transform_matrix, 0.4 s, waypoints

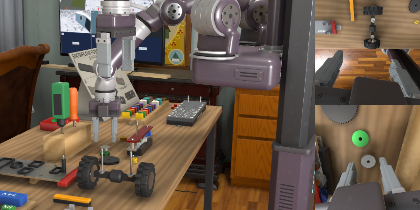R 418 175 41, 0 0 -100, 90 43 0, 46. L 200 461 315, 0 -1 -100, 0 -100 1, 92. Base. Camera -332 1338 461, 43 -88 -22, -90 -44 2
right matrix: -0.429 0.903 -0.004 0.418 0.903 0.429 0.003 0.175 0.004 -0.002 -1.000 0.041; gripper: 0.046
left matrix: 1.000 0.000 -0.004 0.200 0.000 -1.000 -0.006 0.461 -0.004 0.006 -1.000 0.315; gripper: 0.092
base: 0.000 0.000 0.000

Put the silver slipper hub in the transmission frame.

right matrix: -0.429 0.903 -0.004 0.419 0.903 0.429 0.003 0.174 0.004 -0.002 -1.000 0.012
left matrix: 1.000 0.001 -0.009 0.200 0.001 -1.000 -0.004 0.460 -0.009 0.004 -1.000 0.315
